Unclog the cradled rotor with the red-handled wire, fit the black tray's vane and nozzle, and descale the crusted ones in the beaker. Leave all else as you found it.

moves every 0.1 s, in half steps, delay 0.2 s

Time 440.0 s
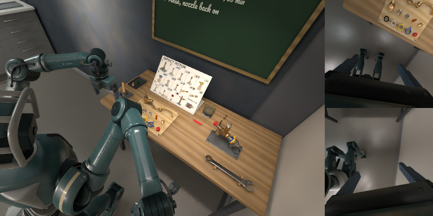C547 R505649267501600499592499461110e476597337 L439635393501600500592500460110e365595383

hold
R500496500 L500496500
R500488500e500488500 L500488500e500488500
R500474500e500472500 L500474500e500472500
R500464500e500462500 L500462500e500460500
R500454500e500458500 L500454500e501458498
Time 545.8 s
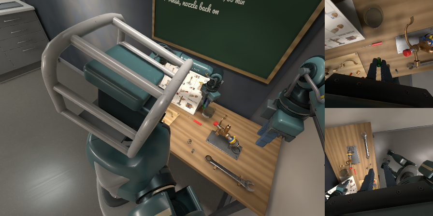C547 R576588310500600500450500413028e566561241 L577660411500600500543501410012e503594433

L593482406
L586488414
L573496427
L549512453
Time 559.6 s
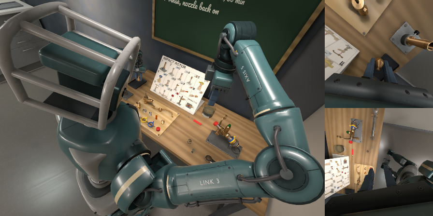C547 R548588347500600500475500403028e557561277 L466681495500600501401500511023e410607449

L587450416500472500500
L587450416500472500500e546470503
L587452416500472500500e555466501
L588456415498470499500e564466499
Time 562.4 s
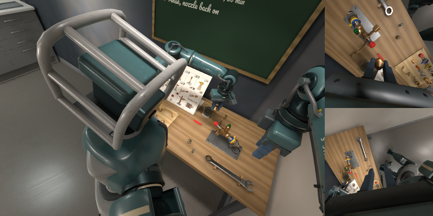C547 R571588299500600500437500423028e551561234 L587652395500600501400500501023e517589431

B505495480
L499500502498500499500
hold
hold
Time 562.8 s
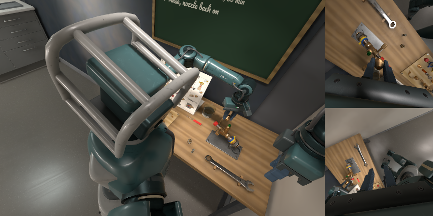C547 R573588287500600501430500429028e546561223 L598652382500600501401500510023e535589423

hold
hold
hold
hold
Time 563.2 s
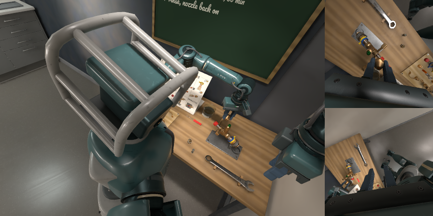C547 R573588288500600500430500428028e546561223 L597652383500600500401500510023e534589423

L516504499
L532510498
L546524498
L550536498
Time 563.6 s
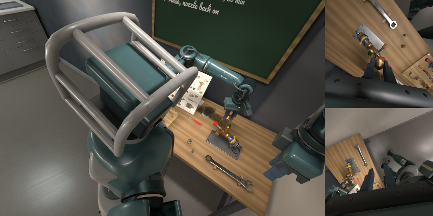C547 R573588288500600500430500428028e546561223 L600653383500600500401500510023e537590421

L534540499
L512536499
L502522501
hold
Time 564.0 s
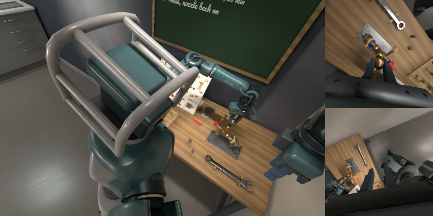C547 R573588288500600500430500428028e546561223 L608661382500600500401500510023e542595416

L500500500
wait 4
L497502501
L496506503
L496508503
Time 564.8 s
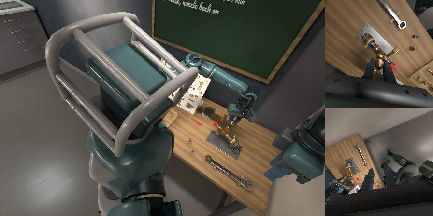C547 R573588288500600500430500428028e546561223 L608662382500600500401500510023e542595417

L497508501
L498512499
L498516499
L500518500
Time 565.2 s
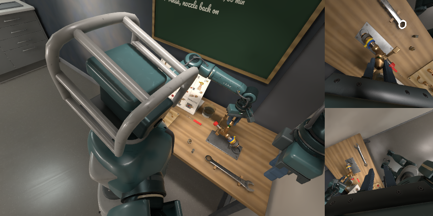C547 R573588288500600500430500428028e546561223 L607664383500600500401500510023e541596417

L500516500
L500514500
L500510500
L500508500
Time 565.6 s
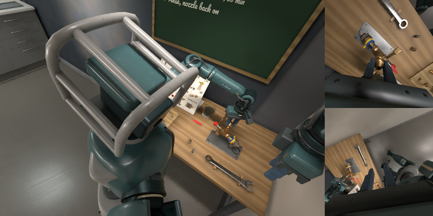C547 R573588288500600500430500428028e546561223 L607667383500600500401500510023e542598417

L500508500
hold
hold
hold
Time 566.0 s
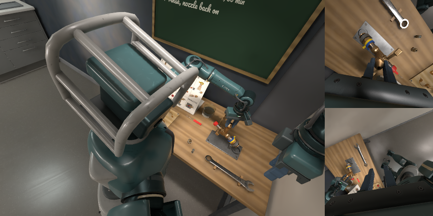C547 R573588288500600500430500428028e546561223 L607669383500600500401500510023e542598417

L500504500500522500500
L500504500500550500500
L500504500499578502500
L500504500499598502500
L500504500500608500500
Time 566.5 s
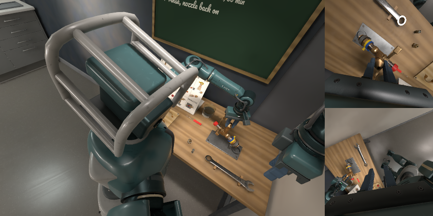C547 R573588288500600500430500428028e546561223 L607669383500600500406500534023e542599417

L499504502498610499500e498502504
L499504502497610501500
L500504500500610500500
L500504500500610500500
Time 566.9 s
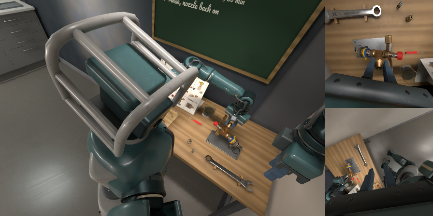C547 R573588288500600500430500428028e546560223 L607669383500600500449500586023e542600418

L500504500499610502500
L499504502497610501500
L499504502497610501500
L499504502499610502500
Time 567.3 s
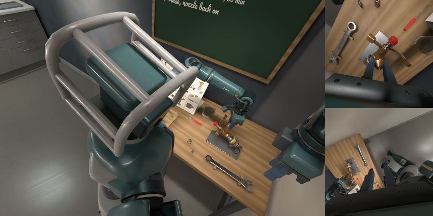C547 R573588288500600500430500428028e546560223 L607669383500600500537500593023e542602419

L500504500499610502500
L500504500497610501500e500502500
L500504500497610501500
L499504502499610502500
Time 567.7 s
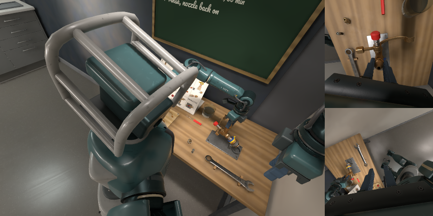C547 R573588288500600500430500428028e546561223 L607669383500600500593500537023e542603419

L500504500499610502500
L500504500499610502500
L500504500499610502500
L500504500499610502500
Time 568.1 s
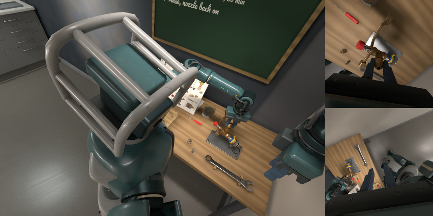C547 R573588288500600500430500428028e546561223 L607669383500600500594500467023e542604419

L500504500499610502500e500504500
L500504500499610502500
L500504500499606502500
L500504500499588502500
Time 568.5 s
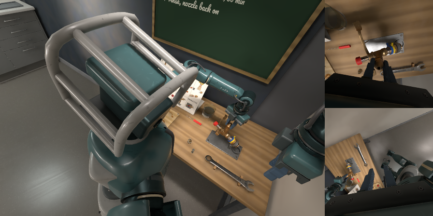C547 R573588288500600500430500428028e546560223 L607669383500600500531500405023e542606419

L500504500499564502512
L500504500499534502500
hold
L500500500500502500500
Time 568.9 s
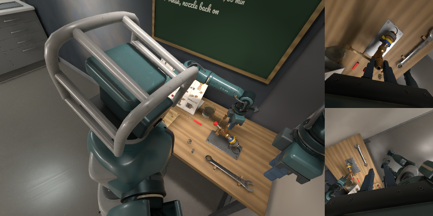C547 R573588288500600500430500428028e546560223 L607669383500600500478500403028e542607419

hold
L500498500
L498496499500496500500
L498494499500474500500
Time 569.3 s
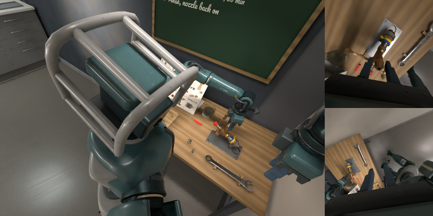C547 R573588288500600500430500428028e546560223 L607669383500600500473500404035e542607419

L500498500500448500500e501492498
L500500500500422500500
L500500500500404500500
L500500500500396500500
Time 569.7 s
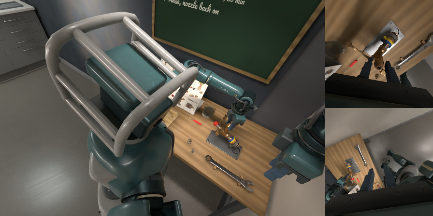C547 R573588288500600500430500428028e546561223 L607669383500600500509500400035e542606419

L500500500500394500500
L500500500502394501500
L500500500502394501500e502490496
L500500500500394500500
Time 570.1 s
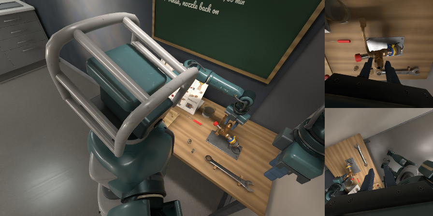C547 R573588288500600500430500428028e546561223 L607669383500600500577500436035e542605419

L500500500500394500500
L500500500500394500500
L500500500500394500500
L500500500502394501500e502492496
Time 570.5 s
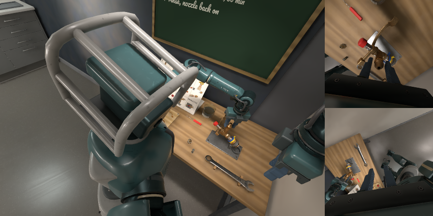C547 R573588288500600500430500428028e546560223 L607669383500600500600500510035e542604419

L500500500502394501500
L500500500500394500500
L499500502500394500500
L499500502502396501500e502490496
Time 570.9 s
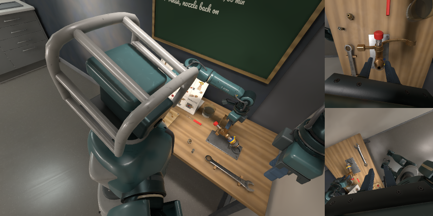C547 R573588288500600500430500428028e546561223 L607669383500600500563501578035e542603419

L500500500502396501500
L501500498501394498500
L500500500502394501500
L499500502502394501500
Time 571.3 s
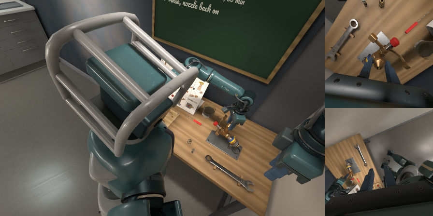C547 R573588288500600500430500428028e546561223 L607669383500600500499500600035e542601418

L500500500500394500500
L500500500500394500500e499486497
L500500500502394501500
L501500498502394501500
